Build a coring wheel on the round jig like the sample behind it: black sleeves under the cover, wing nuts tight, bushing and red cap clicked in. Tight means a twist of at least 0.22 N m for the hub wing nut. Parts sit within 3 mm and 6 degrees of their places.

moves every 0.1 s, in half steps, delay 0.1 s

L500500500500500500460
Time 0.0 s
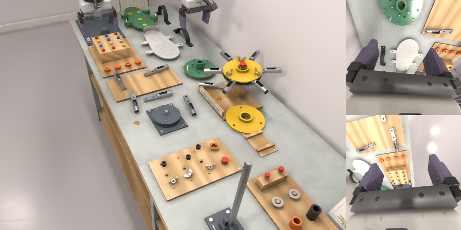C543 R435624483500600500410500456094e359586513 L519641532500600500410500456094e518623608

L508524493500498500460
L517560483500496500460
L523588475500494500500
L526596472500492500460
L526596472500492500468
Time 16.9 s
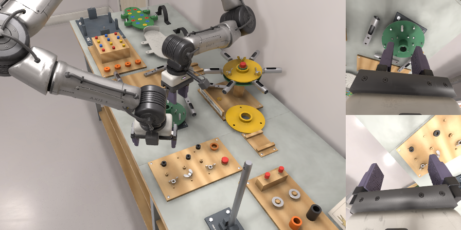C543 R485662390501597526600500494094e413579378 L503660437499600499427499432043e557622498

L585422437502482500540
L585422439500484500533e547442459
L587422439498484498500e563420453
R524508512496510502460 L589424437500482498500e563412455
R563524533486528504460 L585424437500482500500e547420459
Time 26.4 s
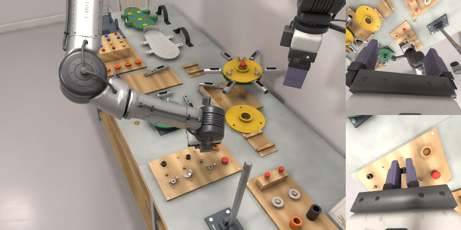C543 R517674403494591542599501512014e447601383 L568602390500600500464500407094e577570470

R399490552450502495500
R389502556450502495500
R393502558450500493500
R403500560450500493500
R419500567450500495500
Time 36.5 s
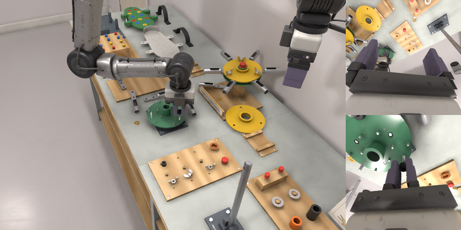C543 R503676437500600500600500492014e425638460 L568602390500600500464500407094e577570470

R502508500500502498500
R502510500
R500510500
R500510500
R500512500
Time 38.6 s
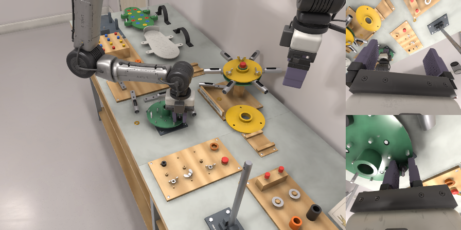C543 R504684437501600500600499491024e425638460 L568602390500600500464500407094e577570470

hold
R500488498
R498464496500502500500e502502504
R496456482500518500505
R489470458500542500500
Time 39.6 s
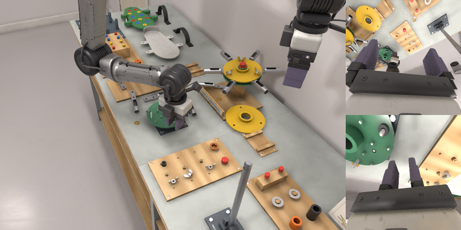C543 R500677422501600500583500444024e430639464 L568602390500600500464500407094e577570470

R481498426498568500500e544506503
R481496428500568500500
R481496428500570500500
R481496428500570502500
R481498428500570502500
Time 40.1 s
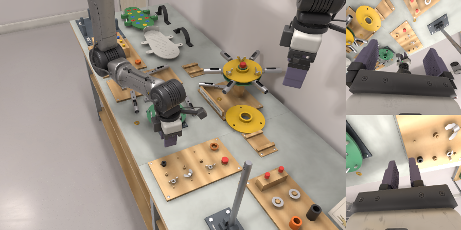C543 R494676401501600500527500404024e442640464 L568602390500600500464500407094e577570470

R485504442500556500500
R489516466500532500500
R494518486498514502500
R498510496
hold
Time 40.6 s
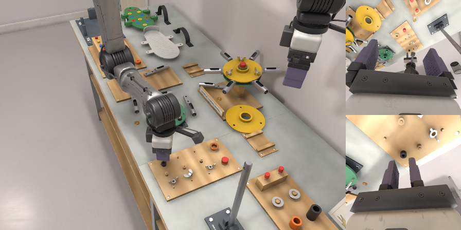C543 R491678391500600500493500400024e450641461 L568602390500600500464500407094e577570470

hold
R500500500
R500508502
R500518502
R500530500
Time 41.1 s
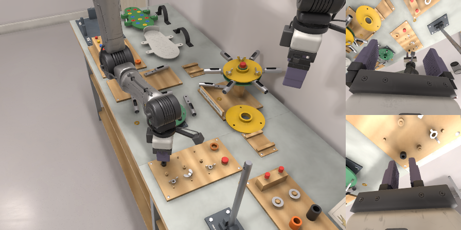C543 R491679391500600500493500400024e450641461 L568602390500600500464500407094e577570470

R498542500e504500506
R498544500500500498500
R500536502
R500524500
R500512500
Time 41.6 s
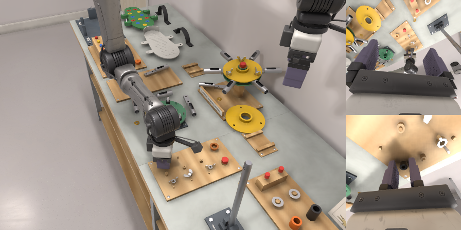C543 R491689391500600500493500400024e450641462 L568602390500600500464500407094e577570470

hold
hold
R500498500500500500476
hold
R500500500
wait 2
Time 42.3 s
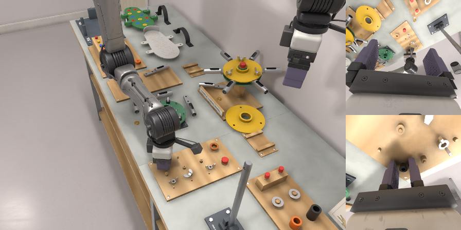C543 R491690391501600500493500400020e450641462 L568602390500600500464500407094e577570470

hold
hold
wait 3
R496474520
R493452546
R481452584
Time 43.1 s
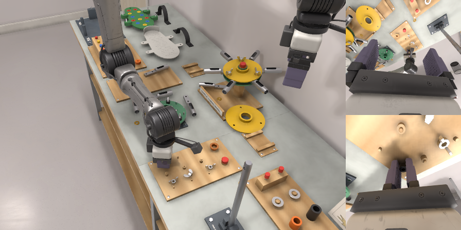C543 R491689391500600500493500400014e450641463 L568602390500600500464500407094e577570470

R472466612
R466472629
R464474631502502502500e436468607
R464474627e419460593
R466476619e411454577
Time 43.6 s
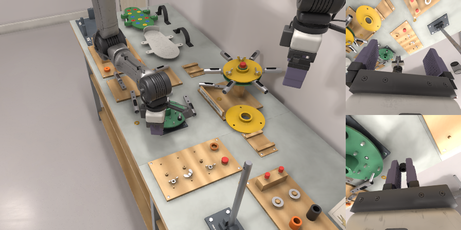C543 R485679416501600499493499400014e439636487 L568602390500600500464500407094e577570470

R475490590e435460559
R485506556e465474539
R496510524
hold
hold
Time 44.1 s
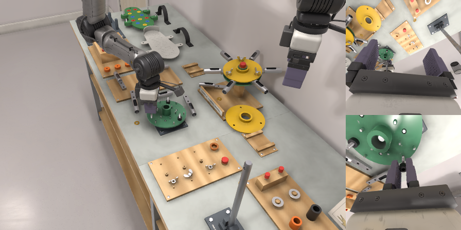C543 R479676439500600500492500400014e425628501 L568602390500600500464500407094e577570470

hold
R500502498
R500506498500502500500
R500510498
R500510500
R500510500
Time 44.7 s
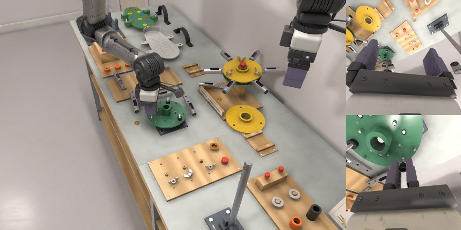C543 R479677439500600500491500400014e425628501 L568602390500600500464500407094e577570470

R500512500
R500512500
R500510500
R500510500
R500512500
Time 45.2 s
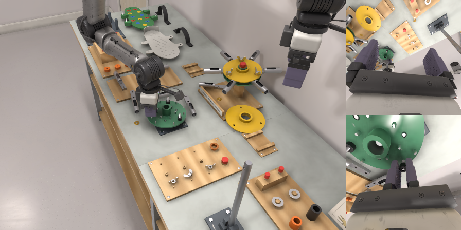C543 R479680439500600500491500400014e425628500 L568602390500600500464500407094e577570470

R500512500
R500510500
R500510500
R500512500
hold
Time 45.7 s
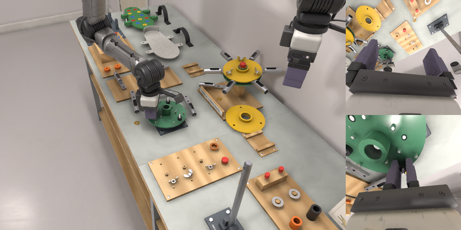C543 R479683439500600500491500400014e425628500 L568602390500600500464500407094e577570470

R500504500
hold
hold
hold
R500500500500500500510
R500500500500500500505
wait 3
